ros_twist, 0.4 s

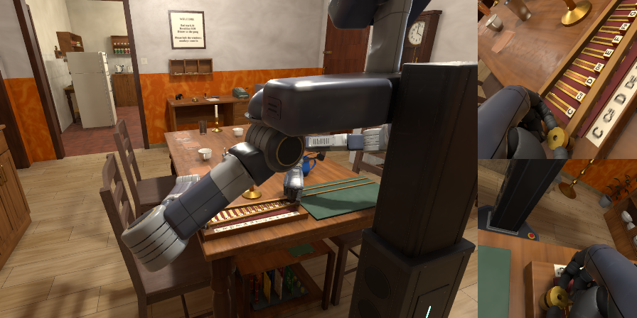R 417 -69 810, 0 0 -100, -86 51 0, 11, tips 17 27 106, 18 63 108, 6 44 71, -10 41 63, -21 39 57. L 400 310 810, 0 0 -100, -91 41 0, 11, tips 17 -27 106, 18 -63 107, 7 -43 72, -10 -40 64, -21 -39 58. Base. Camera -413 464 1375, 88 -30 -36, -33 -94 -1

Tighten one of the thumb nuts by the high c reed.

right_twist: {linear: {x: 0.002, y: -0.001, z: -0.001}, angular: {x: -0.01, y: 0.00, z: -1.10}}
right_gripper: {position: 0.000}
right_thumb: {thumb_x: 0.001, thumb_y: 0.006, thumb_z: -0.002}
right_index: {index_x: 0.000, index_y: -0.007, index_z: -0.002}
right_middle: {middle_x: 0.000, middle_y: 0.000, middle_z: -0.011}
right_ring: {ring_x: 0.000, ring_y: 0.000, ring_z: -0.011}
right_little: {little_x: 0.000, little_y: 0.001, little_z: -0.007}
left_twist: {linear: {x: 0.001, y: -0.002, z: -0.001}, angular: {x: 0.01, y: 0.02, z: -1.11}}
left_gripper: {position: 0.000}
left_thumb: {thumb_x: 0.000, thumb_y: 0.000, thumb_z: 0.000}
left_index: {index_x: 0.000, index_y: 0.004, index_z: 0.000}
left_middle: {middle_x: 0.000, middle_y: 0.000, middle_z: -0.011}
left_ring: {ring_x: 0.000, ring_y: 0.000, ring_z: -0.010}
left_little: {little_x: 0.001, little_y: -0.001, little_z: -0.009}
cmd_vel: {linear: {x: 0.000, y: 0.000}, angular: {z: 0.000}}
